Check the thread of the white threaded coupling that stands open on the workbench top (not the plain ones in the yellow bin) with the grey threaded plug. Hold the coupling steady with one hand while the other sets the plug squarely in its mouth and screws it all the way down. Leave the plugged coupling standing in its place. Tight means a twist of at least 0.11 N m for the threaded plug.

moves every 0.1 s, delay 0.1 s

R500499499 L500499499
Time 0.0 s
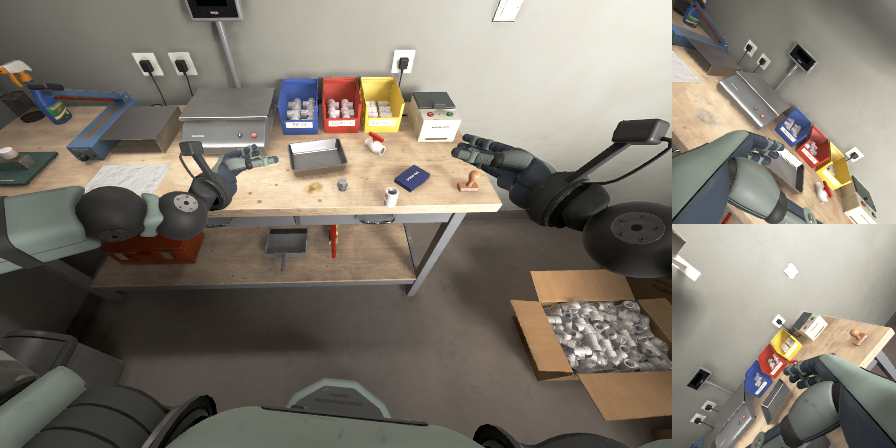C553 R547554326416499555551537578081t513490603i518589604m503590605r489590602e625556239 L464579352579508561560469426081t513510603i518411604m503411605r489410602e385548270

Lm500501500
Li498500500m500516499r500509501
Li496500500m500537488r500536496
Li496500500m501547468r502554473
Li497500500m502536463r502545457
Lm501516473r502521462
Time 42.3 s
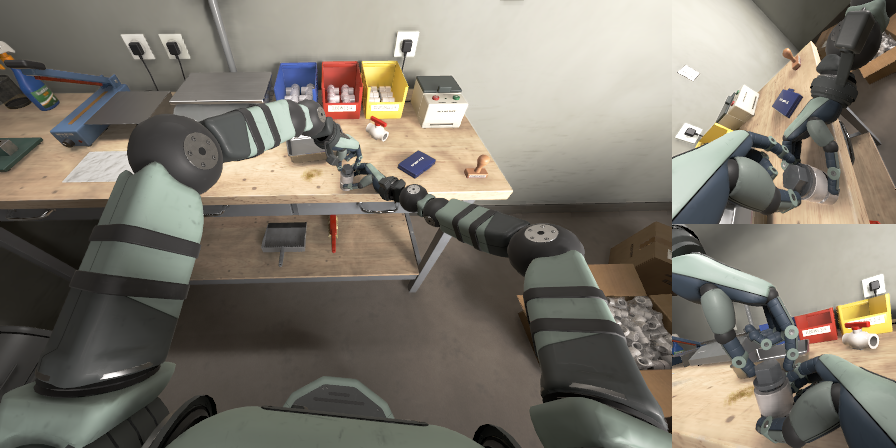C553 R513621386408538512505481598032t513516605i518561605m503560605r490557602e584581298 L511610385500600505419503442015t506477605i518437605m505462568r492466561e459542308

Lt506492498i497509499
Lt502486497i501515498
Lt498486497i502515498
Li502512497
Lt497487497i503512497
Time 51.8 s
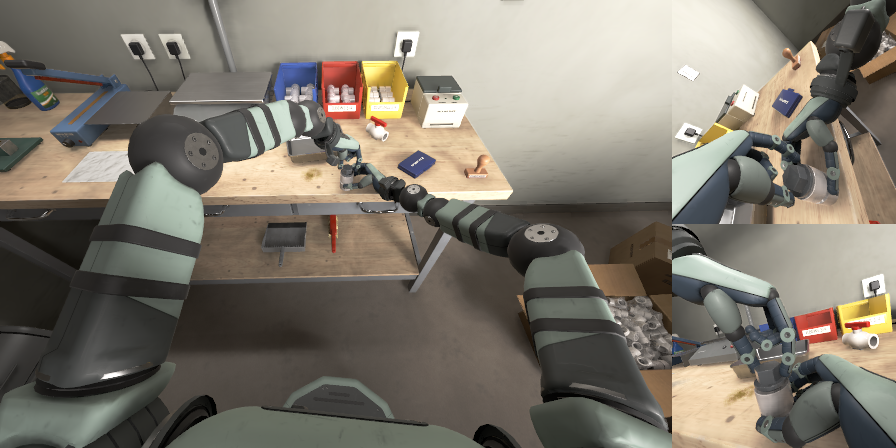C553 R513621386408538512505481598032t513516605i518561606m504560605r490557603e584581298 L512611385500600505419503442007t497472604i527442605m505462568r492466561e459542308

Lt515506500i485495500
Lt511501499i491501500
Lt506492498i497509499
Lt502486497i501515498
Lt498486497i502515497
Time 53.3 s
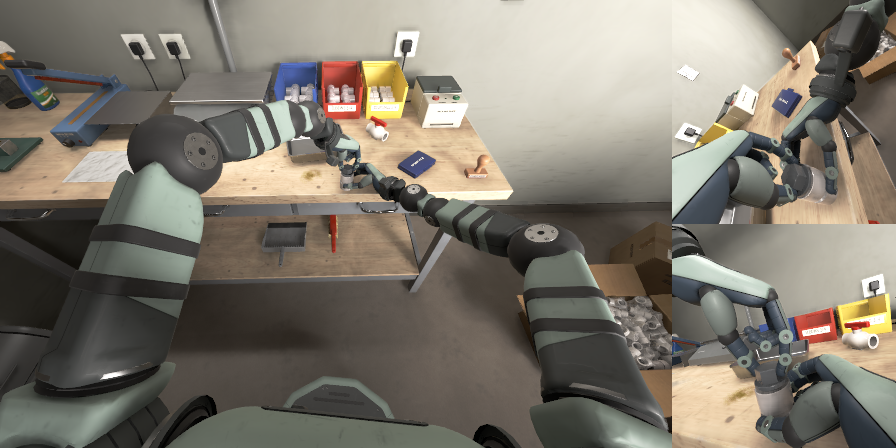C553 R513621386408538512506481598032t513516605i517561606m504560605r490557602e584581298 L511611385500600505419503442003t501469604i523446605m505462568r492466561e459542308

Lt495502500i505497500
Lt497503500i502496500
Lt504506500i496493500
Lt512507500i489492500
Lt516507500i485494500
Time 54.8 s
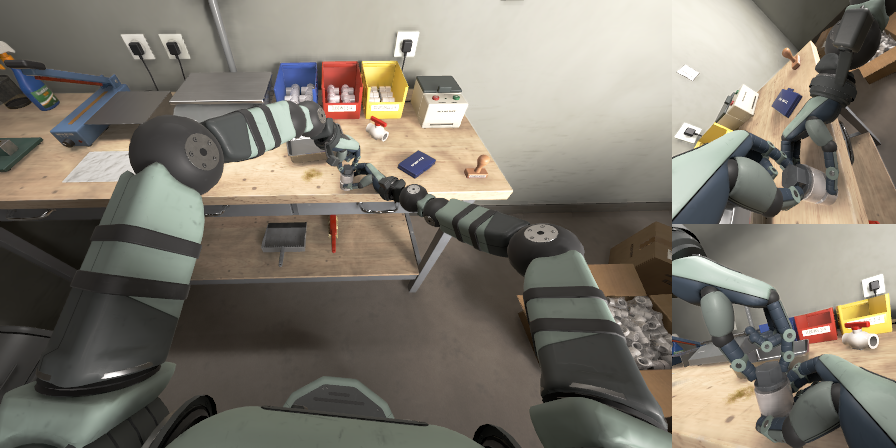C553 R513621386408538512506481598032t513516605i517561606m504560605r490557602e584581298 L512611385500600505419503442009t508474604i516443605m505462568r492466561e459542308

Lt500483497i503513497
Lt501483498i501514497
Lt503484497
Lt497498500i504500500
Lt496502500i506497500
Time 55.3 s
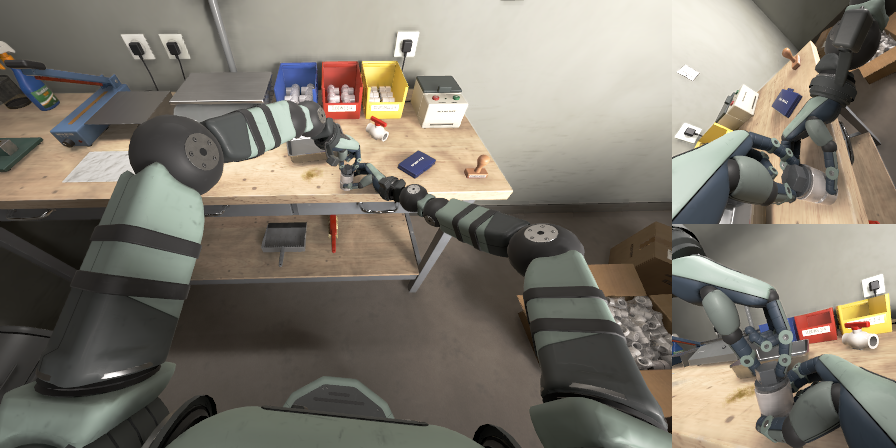C553 R513621386408538512506481598032t513516605i517561606m504560605r490557602e584581298 L512611385500600505419503442002t500469604i524447605m505462568r492466561e459542308

Li505496500
Lt501505500i499494500
Lt508507500i491492500
Lt515508500i486493500
Lt514506500i486495500
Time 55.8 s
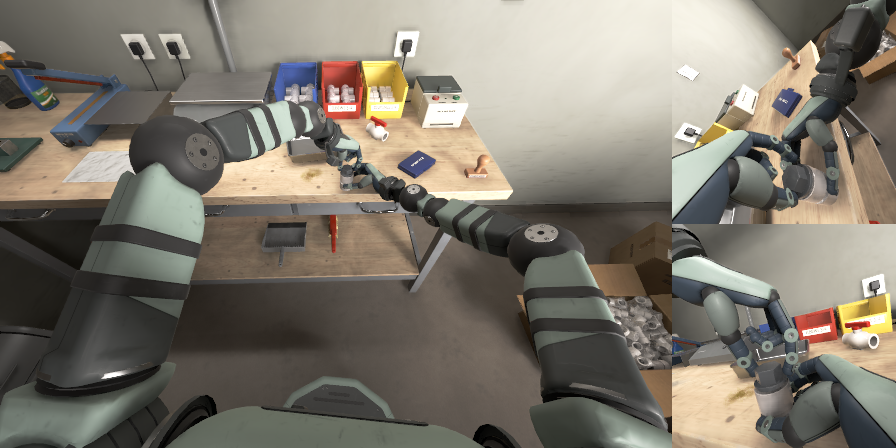C553 R513621386408538512505481598032t513516605i518561606m504560605r490557602e583581298 L512611385500600505419503442012t502475605i523439605m505462568r492466561e459543308

Lt510499499i492502500
Lt505490498i498510499
Lt501485496i501516497
Lt498486496i502514497
hold
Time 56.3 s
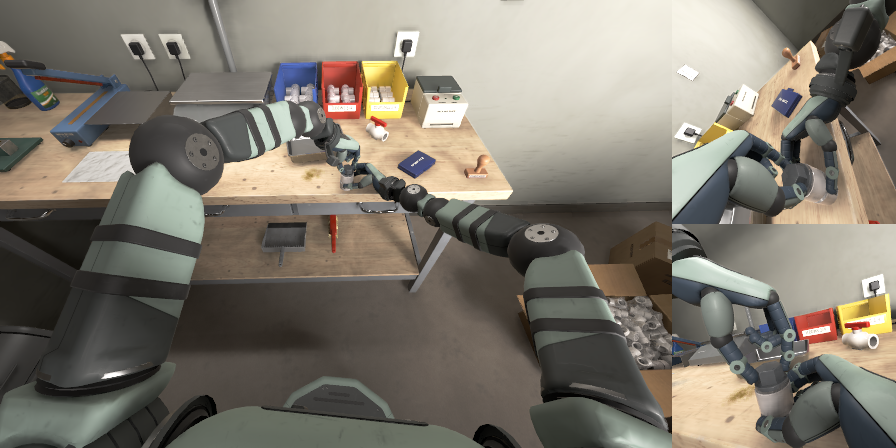C553 R513621386408538512505481598032t513516605i518561606m504560605r490557602e584581298 L512611385500600505419503442011t514475604i512441605m505462568r492466561e459543308

Lt497487497i503513497
Lt497486496i503513496
Lt497485496i504513496
Lt498484496i504513496
Lt499483497i504514497
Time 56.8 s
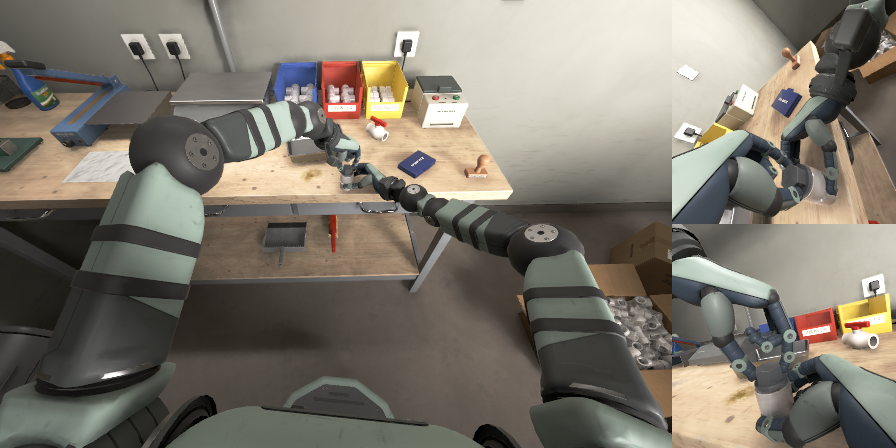C553 R513621386408538512506481598032t513516605i517561606m504560605r490557602e584581298 L512611385500600505419503442009t507474604i517443605m505462568r492466561e459543308

Lt500483497
Lt502483498i501514497
Lt497497500i504501500
Lt496500500i505498500
Lt495502499i504496500
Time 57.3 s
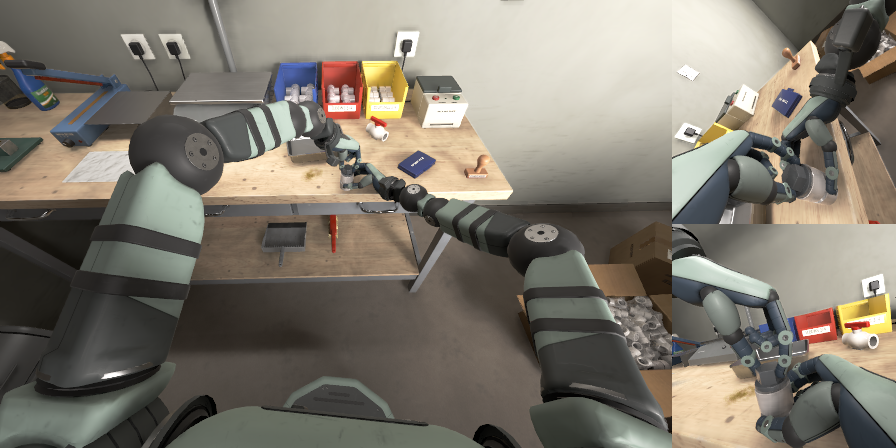C553 R513621386408538512506481598032t513516605i517561606m504560605r490557602e584581298 L512611385500600505419503442003t500470605i526447605m505462568r492466561e459542308

L499500498t498504500i501495500
Lt505507500i494493500
Lt513508500i488492500
Lt516506500i485494500
Rt498525492r501495499 Lt512502499i489500500
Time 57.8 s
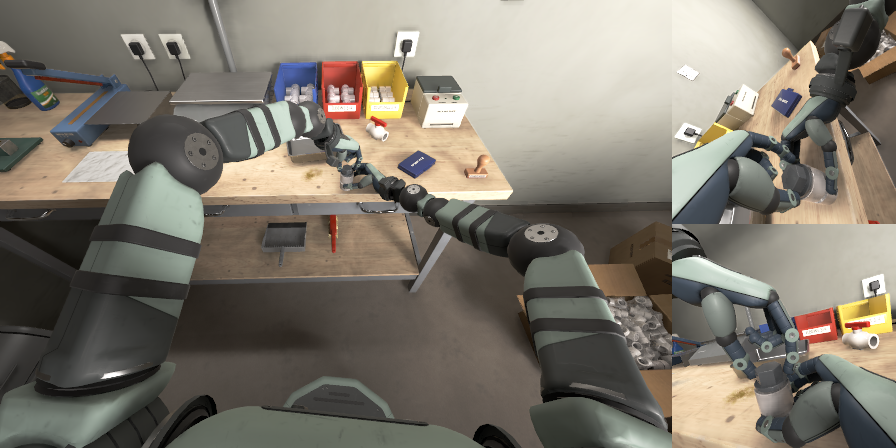C553 R513621386408538512505481598032t513516605i518561606m504560605r490557602e584581298 L511611385500600505419503442014t505476605i520437605m505462568r492466561e459542308

Lt506494498i495507499
Lt502487497i500514498
Lt501485497i502515497
Lt498487497
Lt497487497i503513497
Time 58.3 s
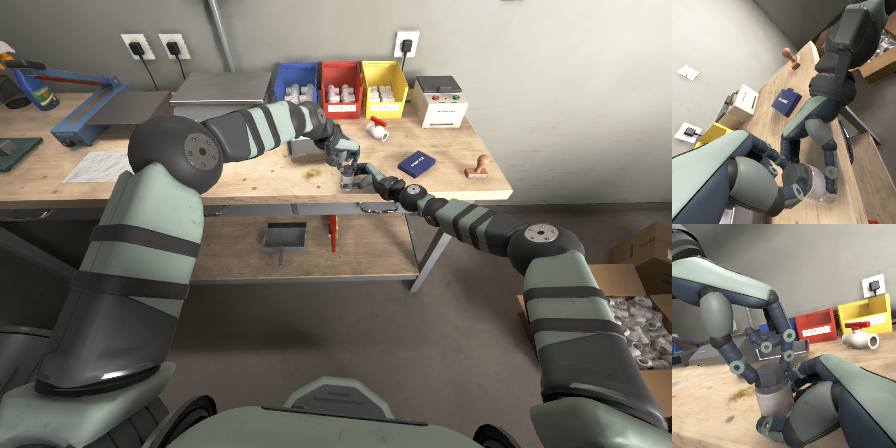C553 R513621386408538512505481598032t512516604i518561606m504560605r490557603e584581298 L511611385500600505419503442010t514474604i512441605m505462568r492466561e459542308

Lt496487497i504513497
Lt497486496i505514496
Lt498485496
Lt499484496i504514496
Lt500484497i502514497
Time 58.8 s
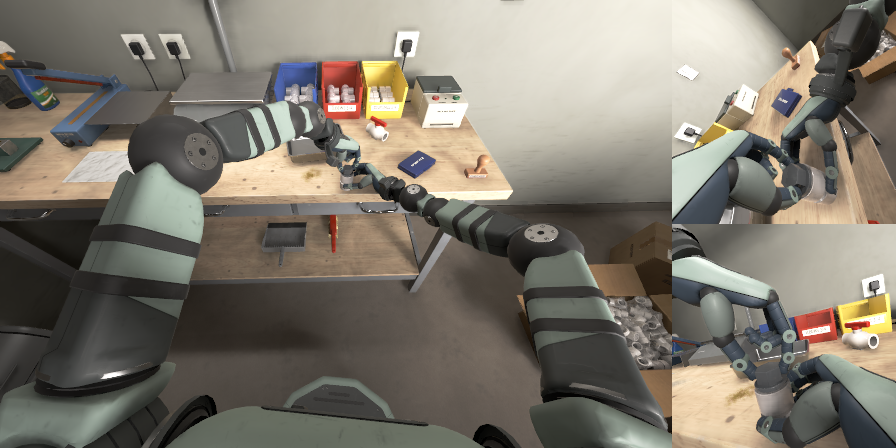C553 R513621386408538512506481598032t512516604i518561606m504560605r490557603e584581298 L511611385500600505419503442008t506473604i518443605m505462568r492466561e459542308

Lt501484498i501514497
Lt503485498i499514497
Lt496499500i504500500
Lt495502500i505497500
Lt497504500i503495500
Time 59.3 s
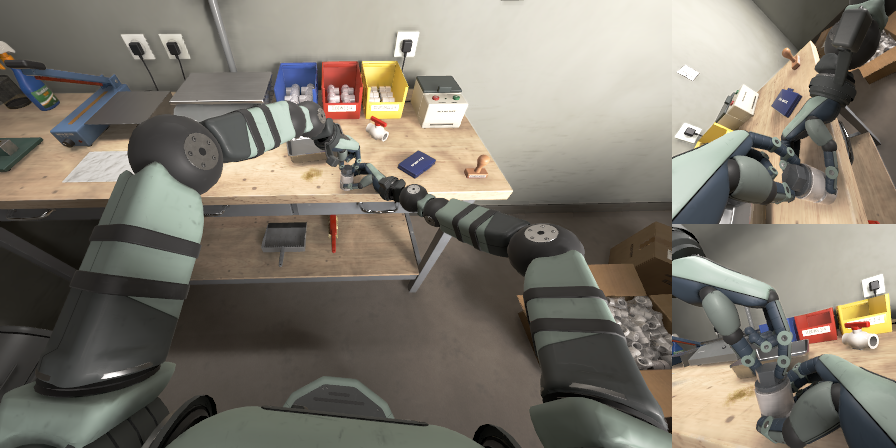C553 R513621386408538512506481598032t512516604i518561606m504560605r490557603e584581298 L512611385500600505419503442002t499469604i526447605m505462568r492466561e459542308

Rt499525493 Lt503506500i498493500
Lt510508500i490492500
Lt515508500i485493500
Lt514504500i487497500
Lt509497499i493504500
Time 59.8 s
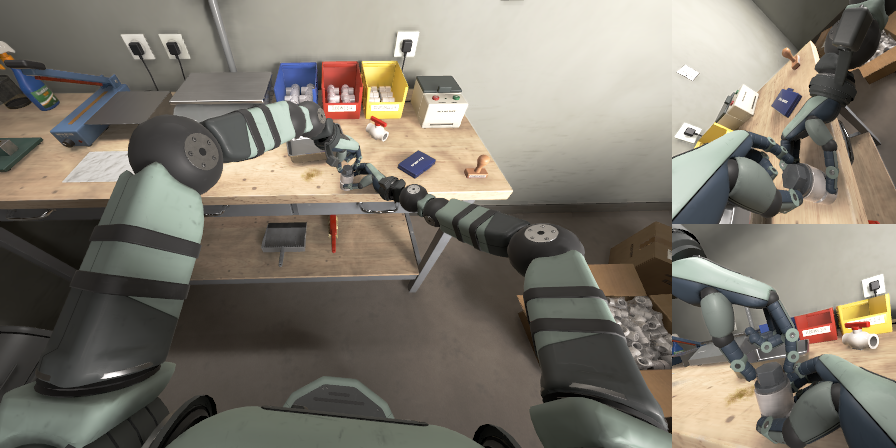C553 R513621386408538512505481598032t512516604i518561606m504560605r490557603e584581298 L511611385500600505419503442016t508478605i517436605m505462568r492466561e459542308

Lt504489498i499511499
Lt501485496i501515497
Lt498487497i502513497
Lt497488497i502513497
Lt496487497i503513497
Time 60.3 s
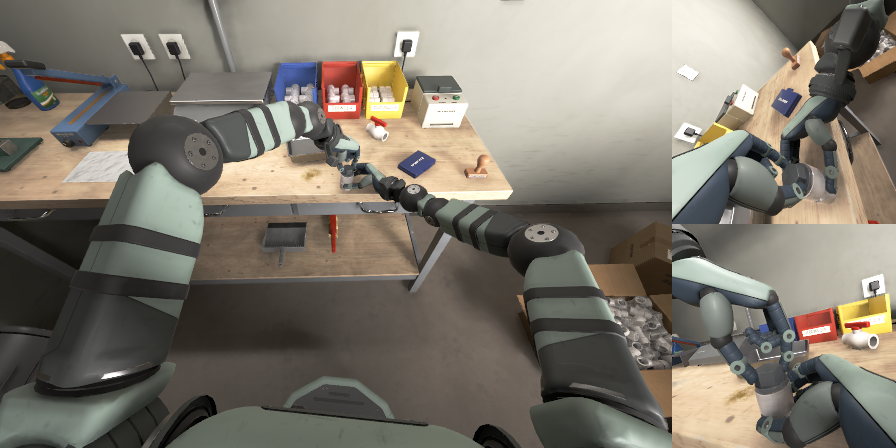C553 R513621386408538512506481598032t512516604i518561606m504560605r490557603e584581298 L511611385500600505419503442010t513474604i513441605m505462568r492466561e459542308

Li504513496
Lt497485496i504513496
Lt498484496i504514496
Lt499483497i503514497
Li502514497
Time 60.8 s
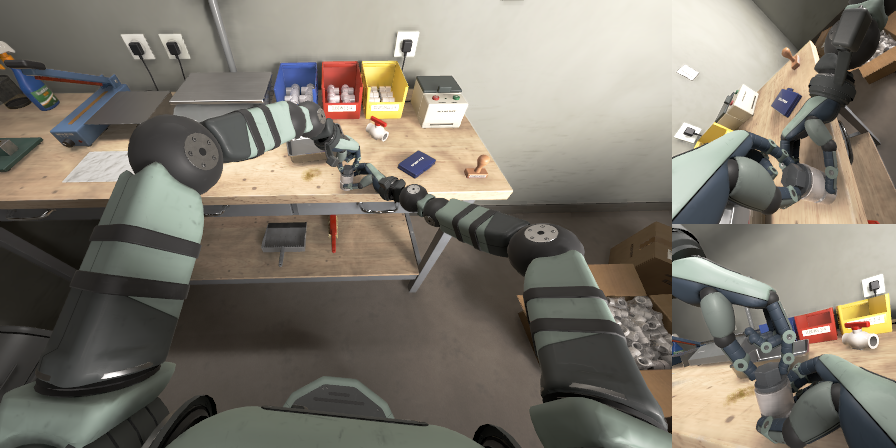C553 R513621386408538512506481598032t512516604i518561606m504560605r490557603e583581298 L511611385500600505419502442007t505472604i519443605m505462568r492466561e459542308

Lt502484497i500514496
Rt500525493m500492497r500495498 Lt496498500i504501500
Lt495501500i505498500
Lt495503500i504497500
L500500499t500504500i500494500
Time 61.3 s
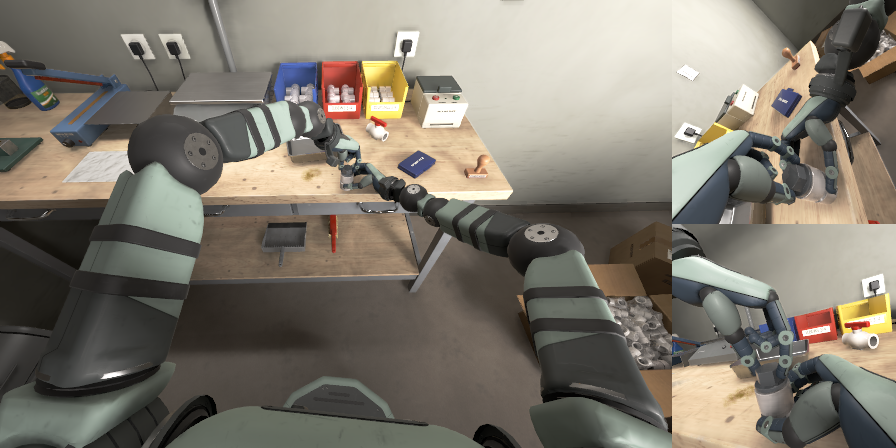C553 R513621386408538512505481598032t513516604i517561606m503560605r490557602e584580298 L511611385500600505419503442004t498470604i527445605m505462568r492466561e459542308

Lt507507500i493492500
Lt514508500i487492500
Rr501496499 Lt515506500i485495500
Lt511500499i491501500
Lt506492498i497509499
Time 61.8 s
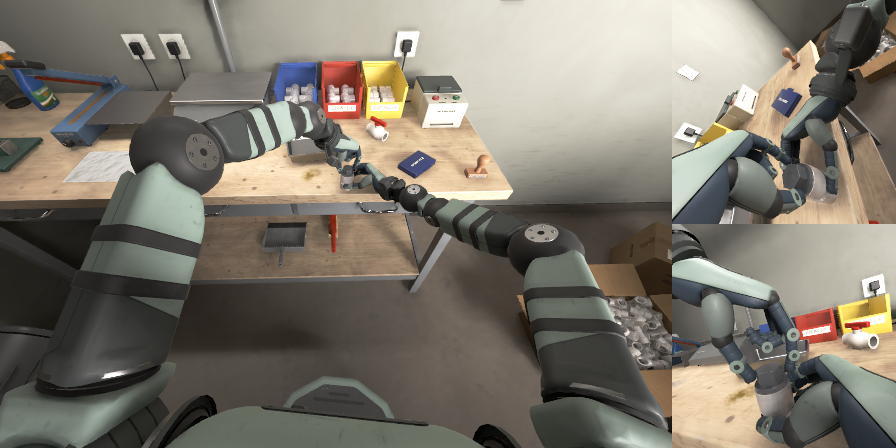C553 R513621386408538512505481598032t513516604i517561606m503560605r490557602e584581298 L512611385500600505419503442017t511478605i514435605m505462568r492466561e459543308

Lt502486497i501515498
Lt498486497i502515497
hold
Lt497487496
Li503512497
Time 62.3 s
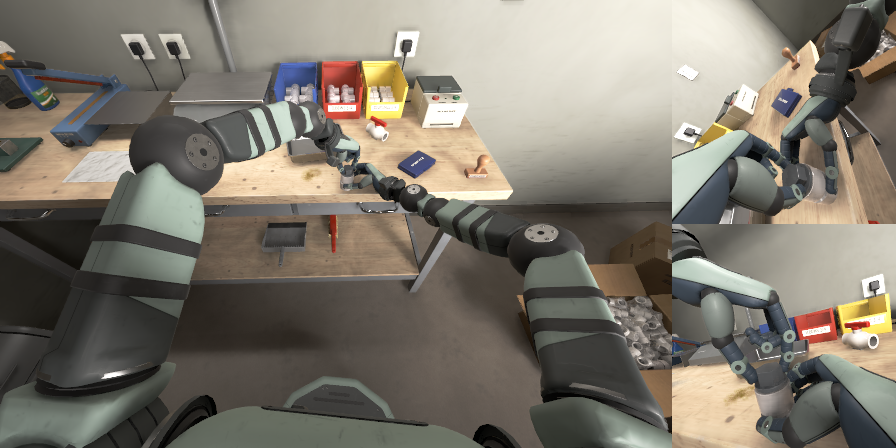C553 R513621386408538512506481598032t513516604i517561606m503560605r490557602e584581298 L512611385500600505419503442010t512475604i513442605m505462568r492466561e459543308

Lt497485496i504513496
Lt498484496i505513496
Lt498483497i504514497
Lt500483497i502514497
Lt502483498
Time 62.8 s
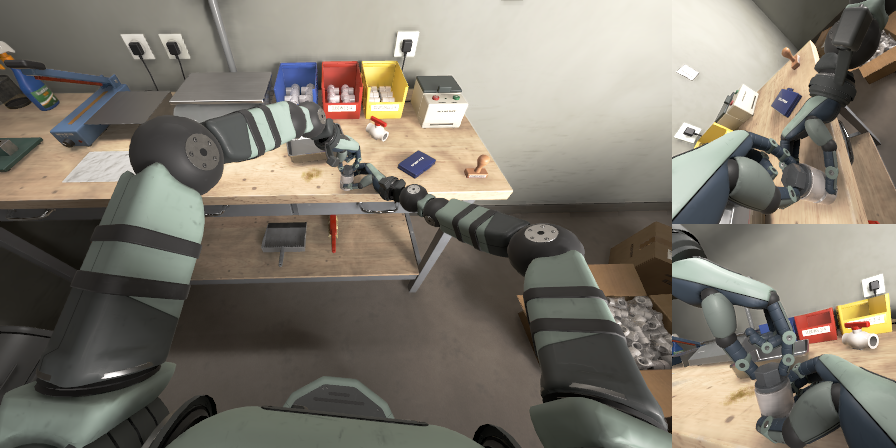C553 R513621386408538512506481598032t513516604i517561606m503560605r490557602e583581298 L512611385500600505419503442006t504472604i521444605m505462568r492466561e459543308

Lt497497500i504501500
Lt496500500i505499500
Lt495501499i506497500
Lt497502500i502496500
L499500498t504506500i496493500
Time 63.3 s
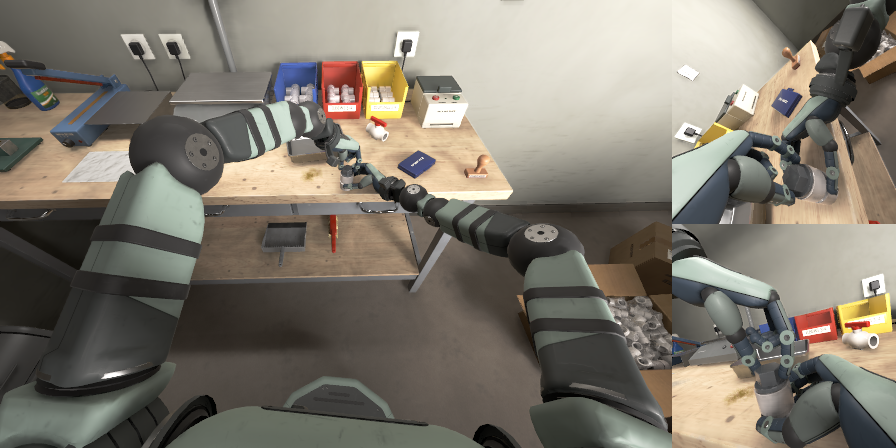C553 R513621386408538512505481598032t513516604i517561606m503560605r490557602e583581298 L512611385500600505419503442005t497471604i528444605m505462568r492466561e459543308

Lt512508500i489492500
Lt516507500i485494500
Lt513503499i488498499
Lt507495498i494506499
Lt503488497i500513498
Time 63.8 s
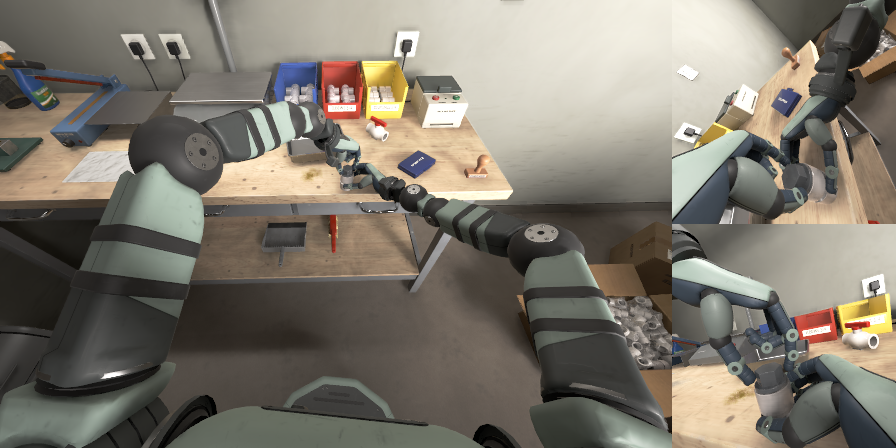C553 R513621386408538512505481598032t513516604i517561606m503560605r490557602e584581298 L511611385500600505419503442016t513478604i513436605m505462568r492466561e459542308

Lt501485497i502515498
Lt498487497i502513497
Lt497487497i502513497
Lt496487497i503513497
Lt496486496i504513496
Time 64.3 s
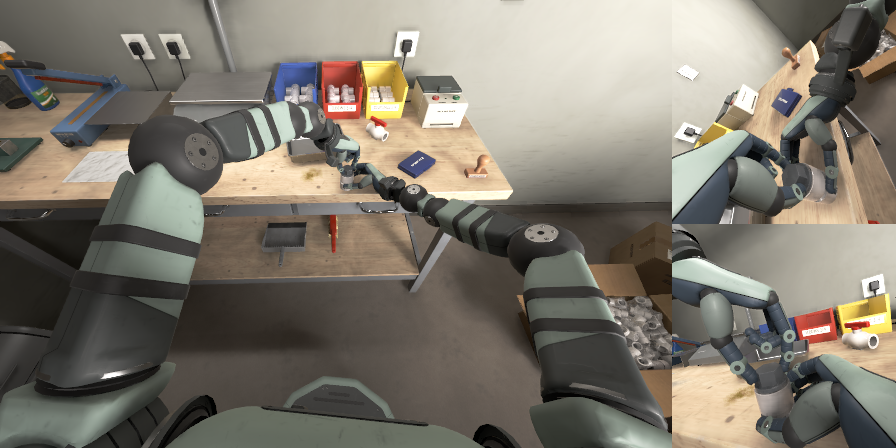C553 R513621386408538512506481598032t513516604i517561606m503560605r490557602e584581298 L511611385500600505419503442011t512475604i513441605m505462568r492466561e459542308

Lt496485496i505514496
Lt496484496i504515496
Lt497483497i504515497
Lt498482497i502516497
Rm500493498r500497499 Lt498482497
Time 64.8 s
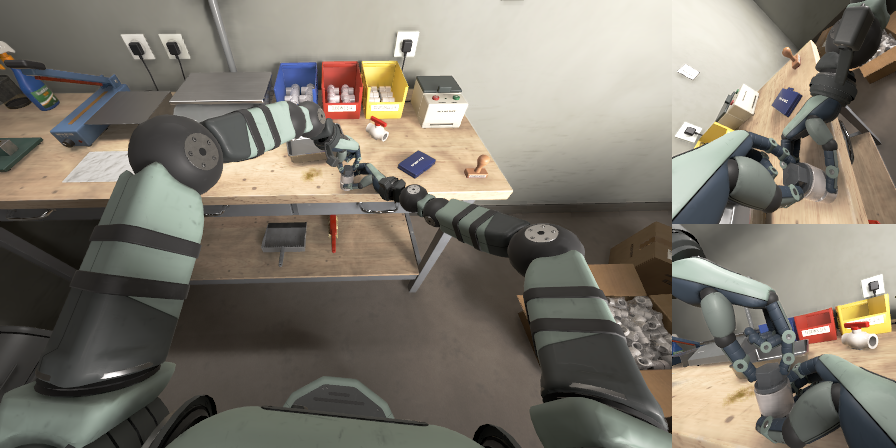C553 R513621386408538513506481598032t513515604i517561605m503560605r490557602e584581298 L511611385500600505419503442009t508473605i522442606m505462568r492466561e459542308

Lt499487498i499511497
Lt494493498i502505498
Lt489498497i505500499
Lt490499498i504499500
Lt497503498i499493500
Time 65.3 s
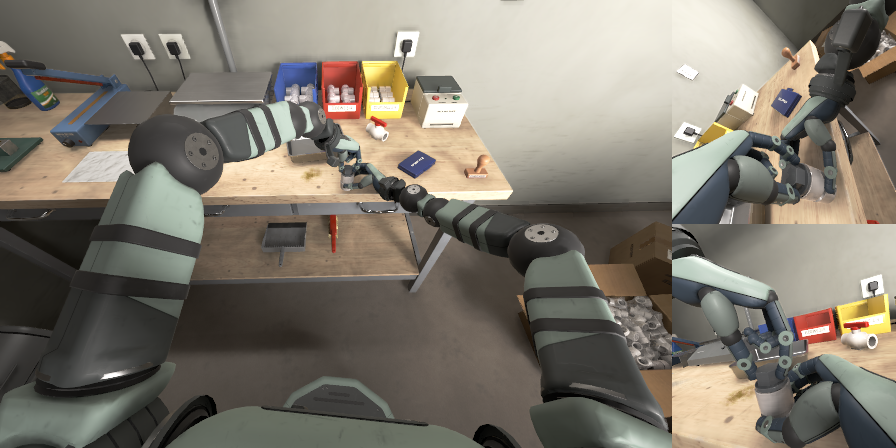C553 R513621386408538513506481598032t513516604i517561605m503560605r490557601e584581298 L512611385500600505419502442006t501473605i527445605m505462568r492466561e459542308

Lt507506499i491492500
Lt514506500i487493500
Lt499500500i501500500
Lt500501500i499502500m500501498r500500499
Lt505505500i495502500m500502494r500501495
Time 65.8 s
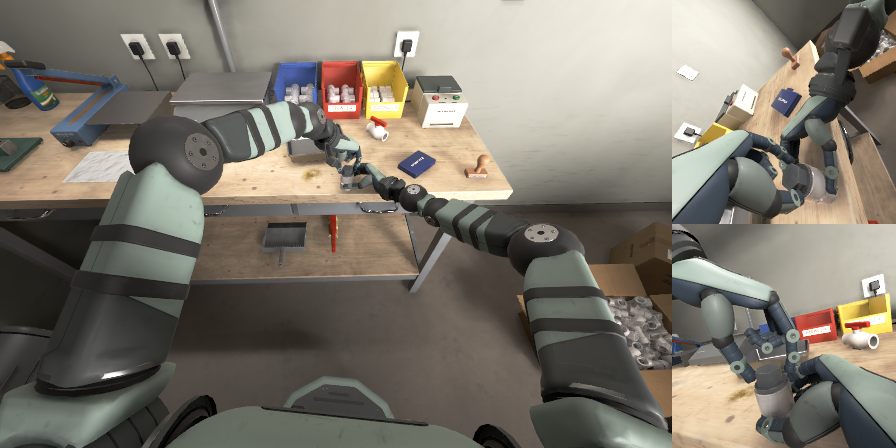C553 R513621386408538512505481598032t513515604i517561605m503560605r490557602e584581298 L512611385500600505419503442015t504477605i521437605m505462568r492466561e459543308

Lt510506500
L499499499500498500500i495501500
L499499499500491500500i497500500m500500499
L500499499499485500500
L501499498499482499500t500501500
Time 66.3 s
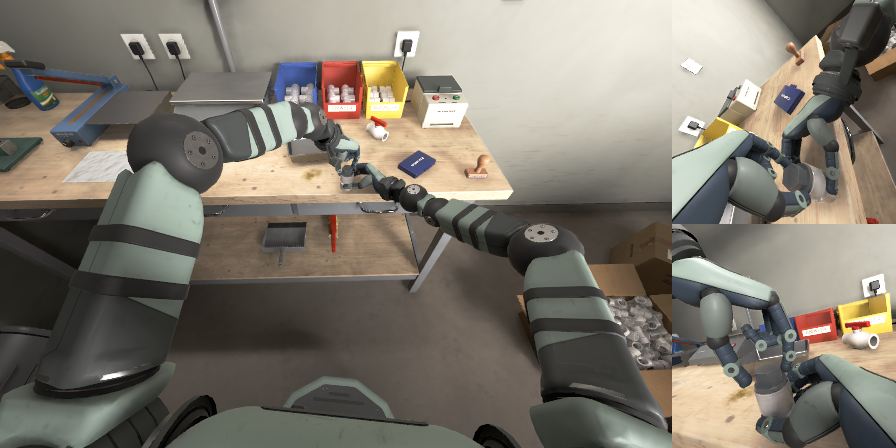C553 R513621386408538512505481598032t513515604i517561605m503560605r490557602e584581298 L511611385499600504424502436019t513482605i513439605m505464563r492467556e459542307

L501500498499482499500
L500500499499482500500
L500500499499482500500
L500499499500482500500
L499500499500482500500
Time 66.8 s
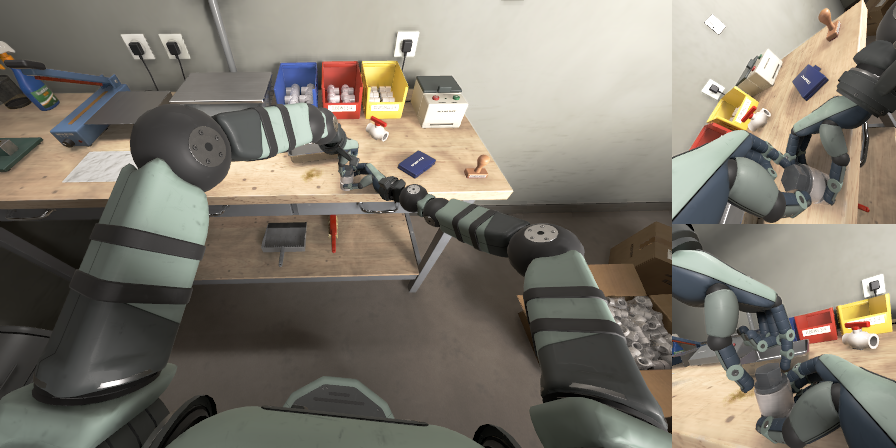C553 R513621386408538512505481598032t513515604i517561605m503560605r490557602e584581298 L512612385499600502448502414019t513483605i513438605m505464563r492467556e463538305

L500500499499482499500
L500500499499482499500
L500500499499482500500
L500500498500483500500
L500500498500485500500
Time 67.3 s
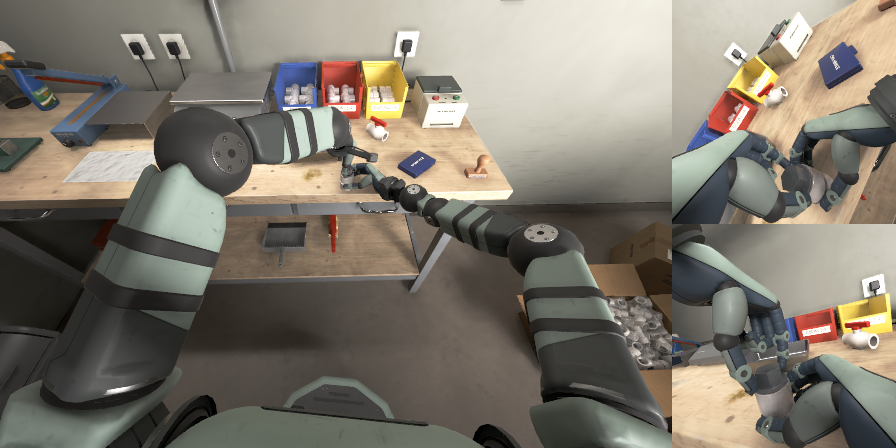C553 R513621386408538512505481598032t513515604i517561605m503560605r490557602e583581298 L512612385499600501478501402019t513483605i513438605m505464563r492467556e470538304

Rt499525493r500498500 L499500499499487500500
L499500499499490499500
L499500499500494500500
hold
hold
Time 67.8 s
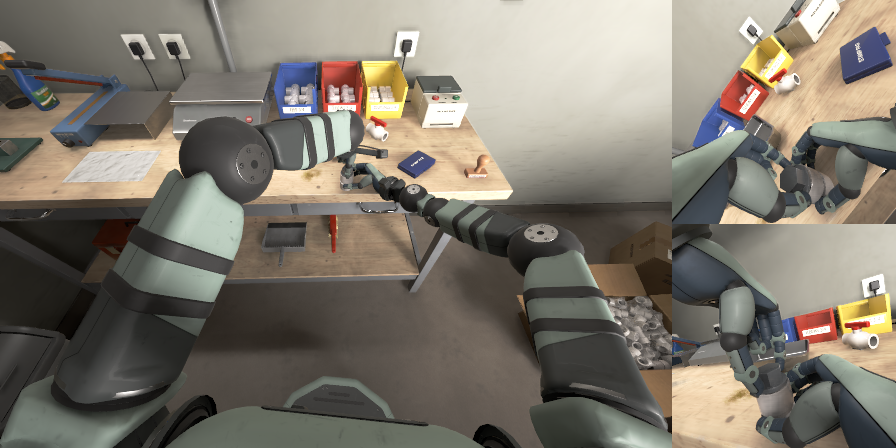C553 R509621388408538511504481598032t512516604i517561605m503560605r489557602e580581301 L508612387500600500497500400019t513483605i513438605m505464563r492467556e472541304

Lt500498500i500501500
L499499499500500499500t500495500i500505500
Lt500494500i500506500
Lt500495500i500506500
Lt500495500i500506500
Lt500500499i501506500
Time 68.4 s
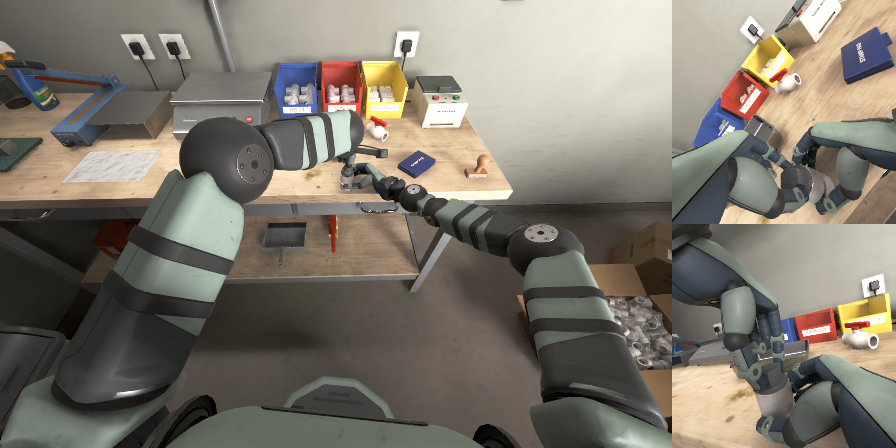C553 R509621388408538511504481598032t512516604i517561605m503560605r489557602e581581301 L508612388500600500497500400013t513479605i513443606m505464563r492467556e472541305

Lt501488496i502513496m500500499r500500499
Lt502476491i504524490m500500497r500500497
Lt504466485i506532483
L498499498m500500497
Lm500500497r500500498
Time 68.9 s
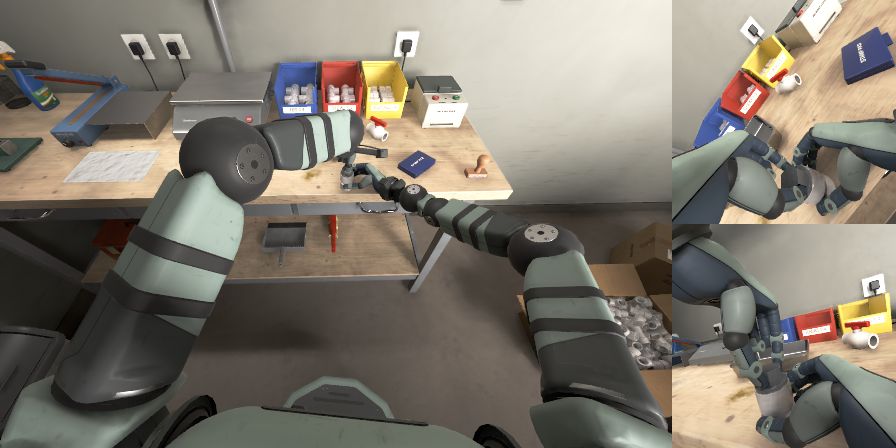C553 R509621388408538511504481598032t513516604i517561606m503560605r489557602e581581301 L508612388500600500497500400010t513477604i513445605m505463560r492467553e472541304

Lr500500498
Lm500500497r500500498
hold
L499499498499503500500m500500497r500500498
L499499498499509500500
L499499498500513500500
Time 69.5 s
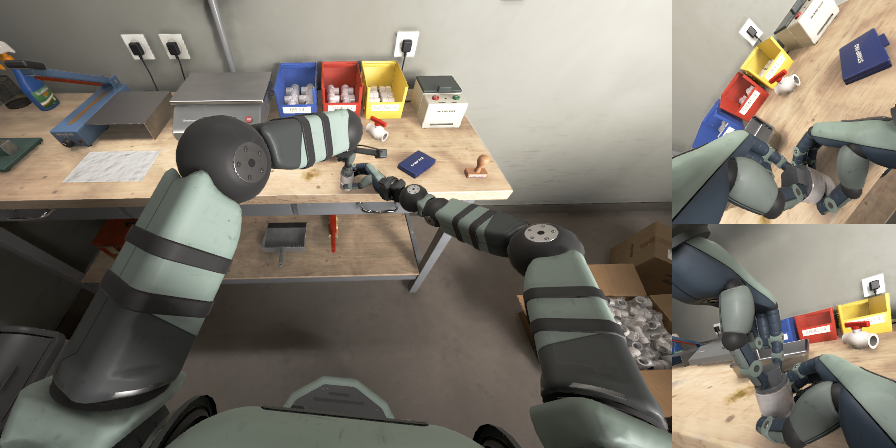C553 R509621388408538511504481598032t513515604i517561605m503560605r489557602e580581301 L508612388500600500494500400009t513476604i513445606m506463555r492466550e471540305

L499499498500515500500m500499498r500499498
L499499498500515500500
L499499498500515500500
L499500498499513499500t499469486i507532483r500499499
L500500498499509499500
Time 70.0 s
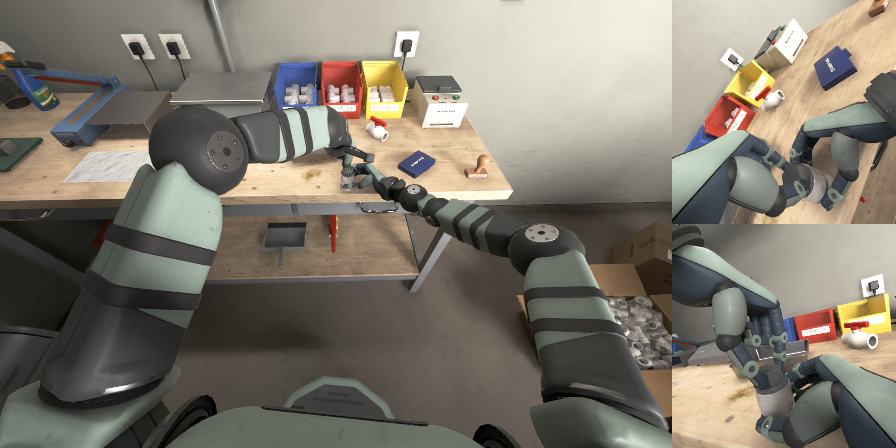C553 R509621388408538512505481598032t513515604i517560605m503560605r489557602e581581301 L508612388500600501469501405009t518475604i512445605m506462553r492465548e466538306

L500500498499506500500t496469486r500499499
L500500498500505500500
L500500498500505500500
R499499499500500500500 L499499499500500500500
Lt494470486r500499500
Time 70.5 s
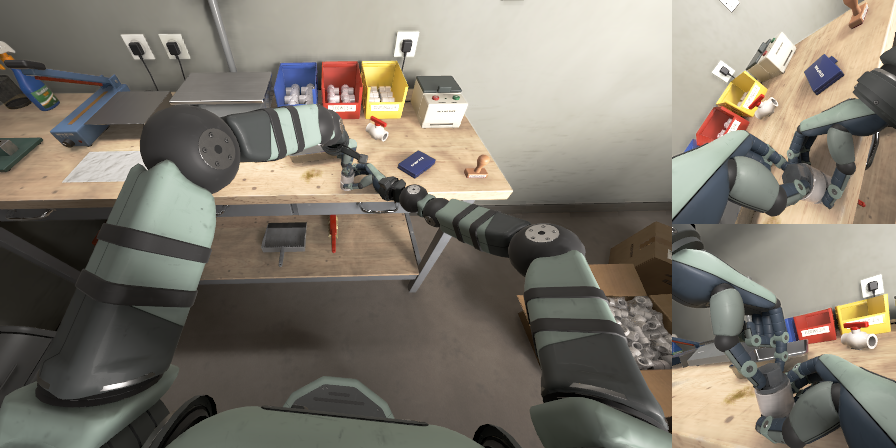C553 R510621388408538512505481598032t513515604i517560605m503560604r489557602e581581301 L508612388500600501460501408009t519475604i512445605m506462553r492464547e463539306

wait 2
Lt493470486i506533483
Lt494473488i505529486
L499499498500499500500t496488497i502513496
R500499498 L500499498500498500500t501500500i499500500
L500499498t500501500i500499500
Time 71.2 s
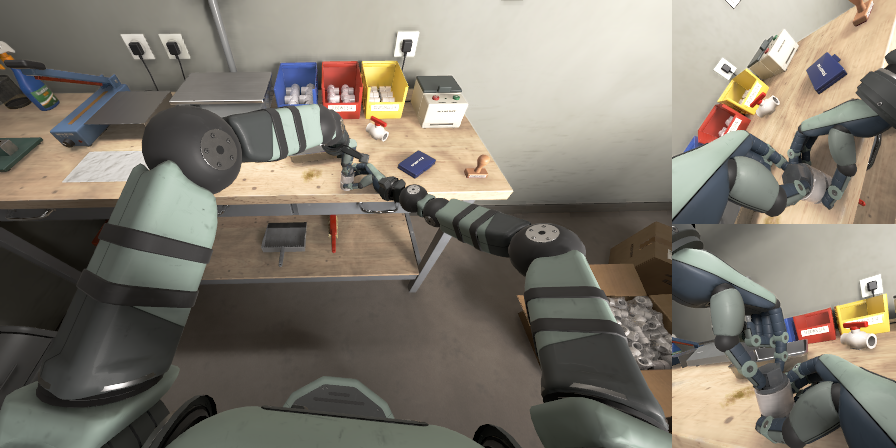C553 R513621386408538513507481598032t513515604i517560605m503560605r489557602e584580298 L512612386500600500462501407009t519476604i513445606m506462553r492463547e467538304

hold
Lt499500500i500500499
Lt499502500i500499500
Lt497506500i500495500m500501502r500501502
L499498499t495510500i501491500m500500505r500502505
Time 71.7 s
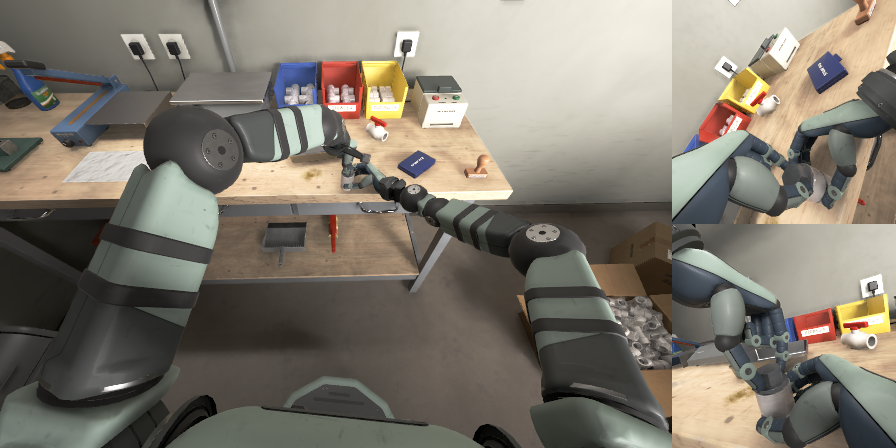C553 R510621388408538512505481598032t512515604i517560605m503560605r489557602e581581301 L508612388500600500464500407013t520478605i512442605m506462553r492463547e464538306

L499492498t495511500i501489500m500500505r500502506
L498484497501500500500t496510500i500491500m500500505r500501505
L497474494503501499500m500500504r500501504
L496466490506502497500t498503500m500501504
R503496498500501500500 L493465485509501496500
